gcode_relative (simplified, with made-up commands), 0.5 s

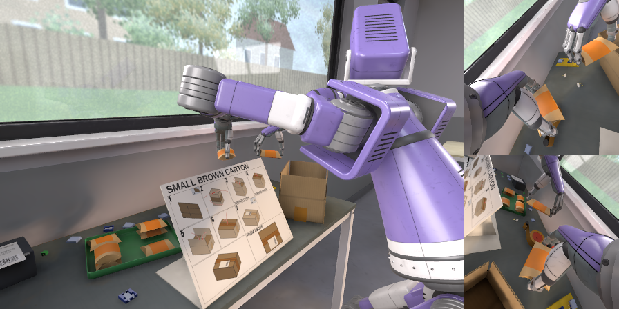R 507 -64 251, 0 0 -100, 59 81 0, 84, tips 15 -2 124, 20 97 125, 4 98 126, -12 97 121. L 555 131 267, 0 0 -100, -82 57 0, 85, tips 17 2 125, 20 -98 126, 4 -98 125, -13 -97 122. Base. Camera -215 726 477, 76 -61 -22, -63 -78 2

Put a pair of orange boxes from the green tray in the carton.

T1 G91 G1 X0.0 Y0.0 Z0.0 A0.0 B0.0 C0.0 S69.3
T2 G91 G1 X0.0 Y0.0 Z0.0 A0.0 B0.0 C0.0 S69.6
T2 M100 (thumb) -1.7 -0.6 0.1
M100 (base) -21.6 -71.0 -3.2
